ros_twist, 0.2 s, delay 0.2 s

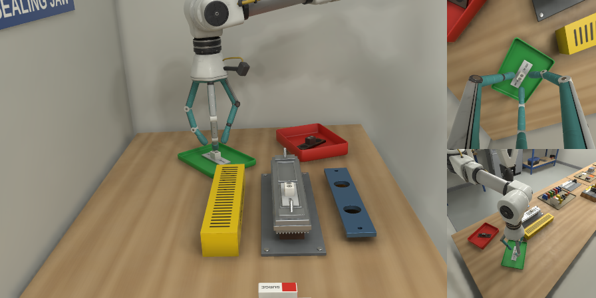R 674 -428 52, 0 0 -100, 76 65 0, 36, tips 0 -24 199, 21 13 199, -21 12 199. Base. Camera 508 583 429, 13 -92 -36, -99 -12 -7

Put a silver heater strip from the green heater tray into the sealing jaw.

twist: {linear: {x: 0.004, y: -0.007, z: -0.064}, angular: {x: 0.00, y: 0.00, z: 0.00}}
gripper: {position: 0.036}
thumb: {thumb_x: 0.000, thumb_y: 0.000, thumb_z: 0.000}
index: {index_x: 0.000, index_y: 0.000, index_z: 0.000}
middle: {middle_x: 0.000, middle_y: 0.000, middle_z: 0.000}
cmd_vel: {linear: {x: 0.000, y: 0.000}, angular: {z: 0.00}}
